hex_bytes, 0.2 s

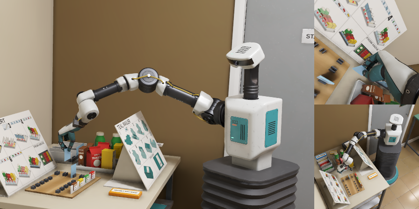R -385 500 1909, 2 98 20, -97 -3 24, 0, tips 15 40 123, 24 54 125, 6 54 125, -10 42 56, -22 41 51. Base. Camera 1470, 1 14 99, 100 -5 0

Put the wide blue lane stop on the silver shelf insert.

5CE8B481B7E77C17CDFFF800800800800800800800800800800800800800800800800800800
